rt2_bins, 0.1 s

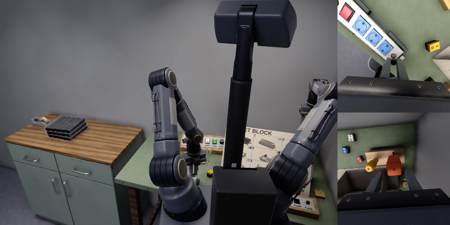R 530 -492 256, -1 0 -100, -26 -97 0, 56. L 339 106 86, 0 0 -100, 42 -91 0, 14. Base. Camera -610 127 877, 90 9 -43, 8 -100 -3

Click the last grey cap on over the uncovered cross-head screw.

0 128 128 128 128 128 128 126 129 127 123 128 128 128 237 128 128 128
